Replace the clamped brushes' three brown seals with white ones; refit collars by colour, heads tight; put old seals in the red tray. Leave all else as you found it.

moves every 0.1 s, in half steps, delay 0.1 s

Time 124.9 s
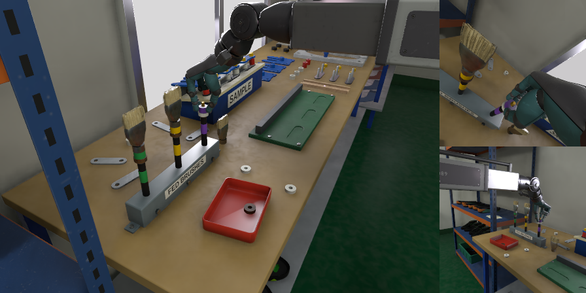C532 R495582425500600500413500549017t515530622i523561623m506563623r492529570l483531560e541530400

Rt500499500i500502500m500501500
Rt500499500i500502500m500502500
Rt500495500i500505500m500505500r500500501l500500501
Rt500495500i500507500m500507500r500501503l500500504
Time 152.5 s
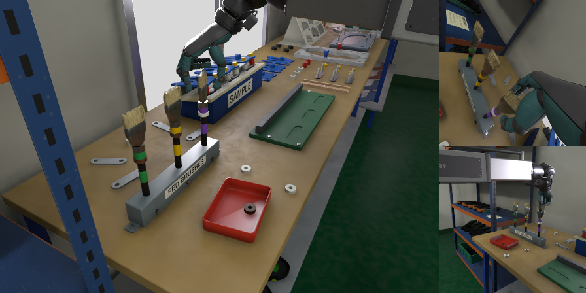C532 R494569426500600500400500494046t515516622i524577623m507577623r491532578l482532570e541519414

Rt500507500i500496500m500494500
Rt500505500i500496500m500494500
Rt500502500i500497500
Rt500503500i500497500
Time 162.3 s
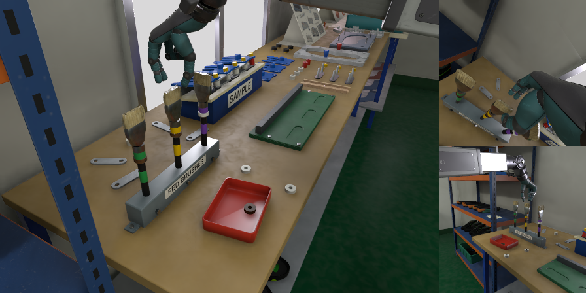C532 R481557401500600500413500549040t515520621i523575623m506575623r491531578l482533570e530508380

R497546504t500500501i501500500m500500501
R499540503t501507499i500497500m500496499r500500498l501500500
R499534503t500500501i500501500m500499500r499500500l500500501
R499524503t500503499i499500500m500497499r499500500
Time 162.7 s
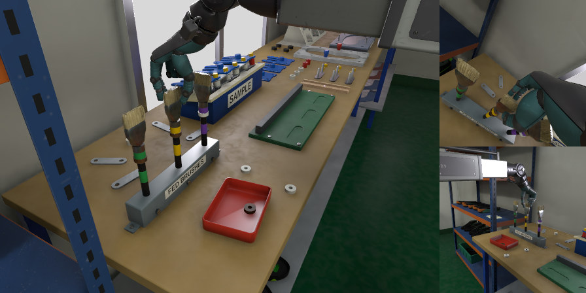C532 R481566401500600499413500549032t515524622i524572623m506571623r491531578l482532570e530516380

R501516502t501514496i499494499m500493498r500499497l501499498
R501508502t500499500i500498500m500501500r501500500l501500500
Rt500496501
hold
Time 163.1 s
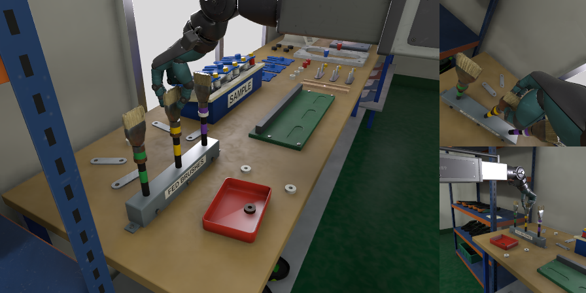C532 R481569401500600500413500549027t515527621i523570623m506570622r492531578l482532570e530519380

hold
Rt500501500m500499500r499500500
Rt500505500i500497500m500496500
hold
Rt500504500i500497500m500496500
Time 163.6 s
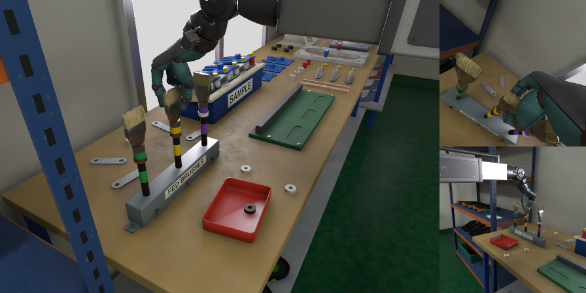C532 R481569401500600500413500549027t515527622i523569623m506569622r491531578l482532570e530519380

Rt500504500i500497500m500496500
Ri500497500m500496500
Rt500503500i500497500m500496500
Rt500503500i500496500m500496500
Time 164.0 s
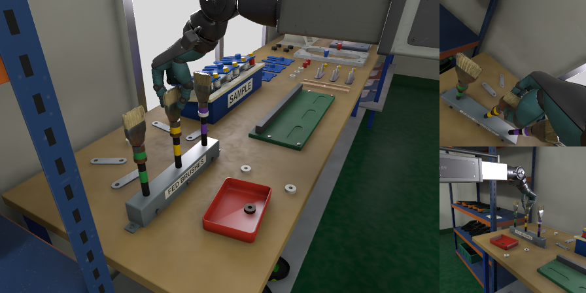C532 R481569401500600500413500549018t515531622i523565623m506564622r491531578l482532570e530519380

Rt500504500m500496500
Ri500496499m500501500
Rt499500500i500499500m500499500
Rt500509497i499496499m500495498r500500498l501500499
Rt502517493i499491498m499489496r501499496l501499496
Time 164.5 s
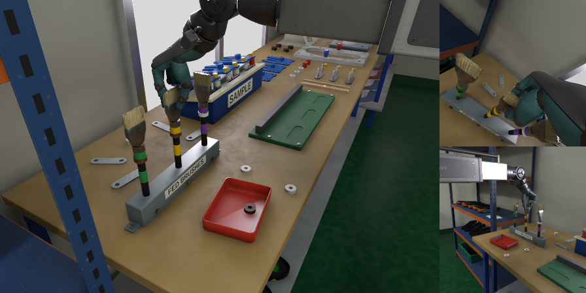C532 R481569401500600500413500549014t515533622i524563623m506563623r491531578l482532570e530519380

Rt503522490i498488497m499487495l502499496
R501500502500496500500r500499496l502499496
R499500503500474500500t503522491i498488497m500488495r500499496l502500496
R499500503500448500500r500499496l501499496
R499500503500434500500r500499496l501499496
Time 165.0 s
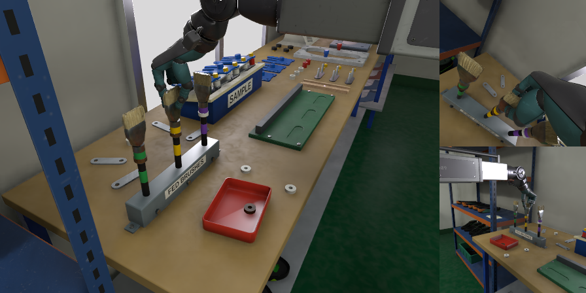C532 R481569401500600500410500543011t516535621i523562623m506561623r492530574l484531565e530519382

R501500502500432500500t502522490r500499496l500499496
R501500502500432500500r500499496
R499500503498436501500r500499496
R501500502498458501500r500499496l500501499
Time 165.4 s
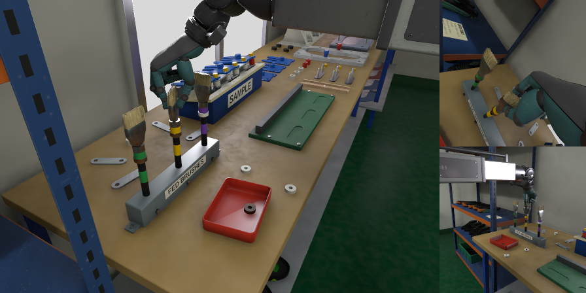C532 R481569401500600501400500497011t516535622i523561623m507561623r492529569l484530559e530519393

hold
hold
Rt501522490r500500497l500501499
Rt501517493i499491498m499491496r500500498l500500499
Rt500506498i500497499m500497499r500500499l501500500
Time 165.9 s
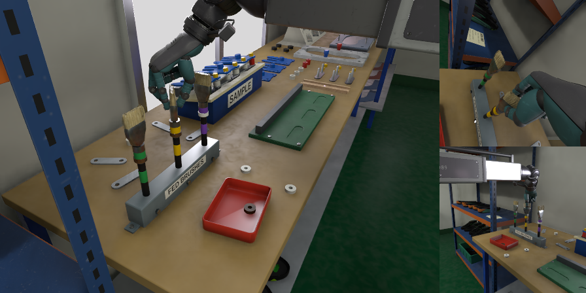C532 R481569401500600500402500479013t516534622i523562623m507562623r492528566l483531557e528519398

Rt500499500i500501500m500501500r500500501l500500501
Rl500500501
Rt500499500i500501500m500501500r500500501
Rt500499500
Rt500497500i500503500m500503500
Rt500493500i500508500m500507499r500500503l500500502
Rt500491500i500510499m500510499r500500504l500499506
Rt499489500i500510500m500510500r499502508l500500509
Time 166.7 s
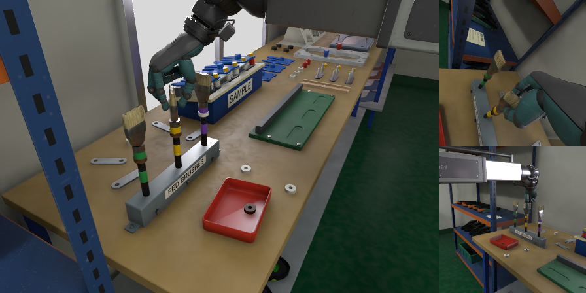C532 R481569401500600500402500479021t516530622i523566623m507566623r492528567l483531558e528519398

Rt499489500i500509500m499510500r499502507l500501509
Rt499490500i500508500m499508500l500501505
Rr500501502
Rr500501501l500501502
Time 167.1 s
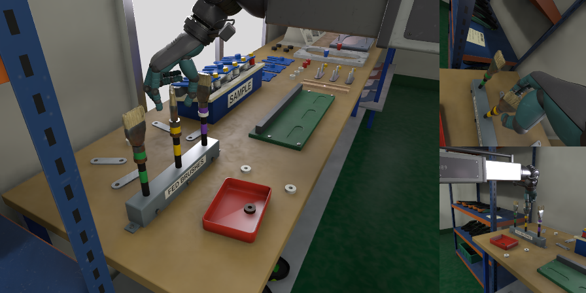C532 R481569401500600500402500479046t515518622i523579623m506578623r491530576l483531567e528519398

R496500505r500501501
R476494515r500501501l500501502
R457490526l500501502
R445492521l500501502
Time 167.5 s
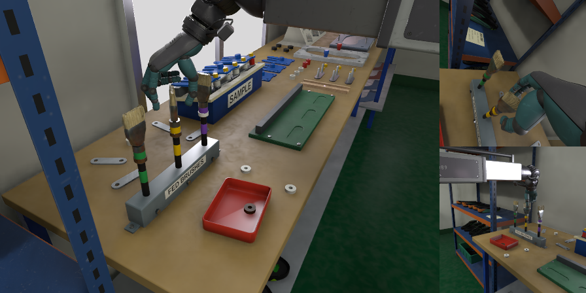C532 R479568402500600500402500479052t515514622i523581623m506581622r491531578l482532569e527519399

R446498509500502500500
R450500491500504500500
R457500476500504500500
R474500462500504500500t501501500
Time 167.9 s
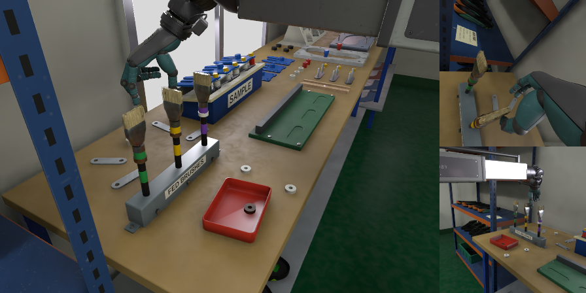C532 R468567404500600500402500480052t514513622i523581623m506581622r492531578l482532570e516518401

R494500455501504502500
R517500461501504502500
R534500470500504500500t503500500
R548500487498504501500
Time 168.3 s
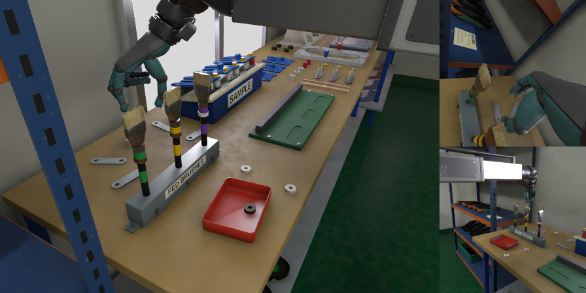C532 R466567396500600500402500482051t513515622i523581623m506581622r492531578l482532570e515518393

R553500505498504501500
R547500524500504500500
R535500538500504500500t500498500
R514500547500504500500t499498500
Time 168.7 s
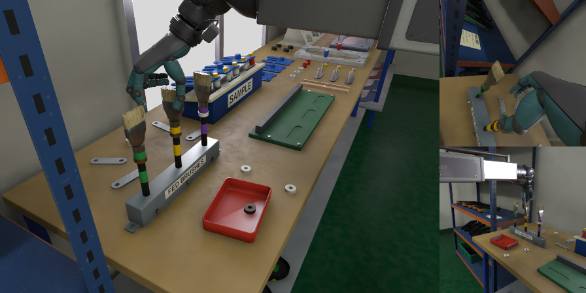C532 R476567396500600500401500485050t517515622i523581623m506581622r492531578l482532570e525518391

R495500549499504498500t498497500
R472500540499504498500t497498500
R456500528500504500500t497499500
R448500508t497501500
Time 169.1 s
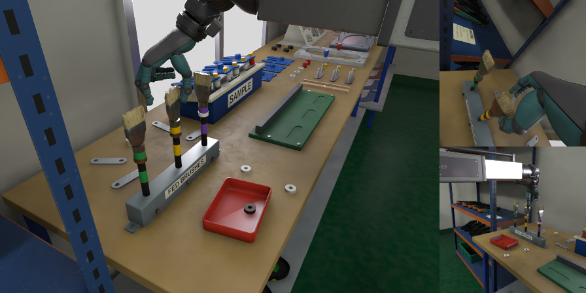C532 R476567405500600499401500488054t517512622i523581623m506581622r492531578l482532570e524518399

R450500491500504500500t497502500
R461500474500504500500
R474500462501504502500t500502500
R498500458501504502500t502502500
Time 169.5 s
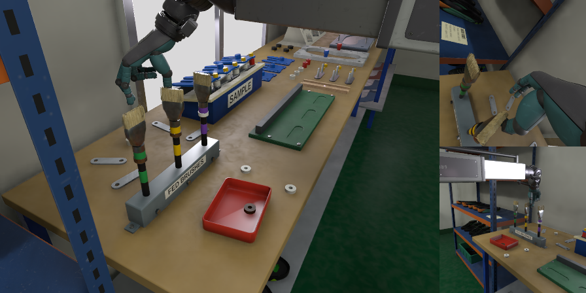C532 R466567404501600500400500491053t512513622i523581623m506581622r492531578l482532570e515518398

R519500460500504500500t503502500
R536498471500504500500
R550498486500504500500t504499500
R554500507500504500500
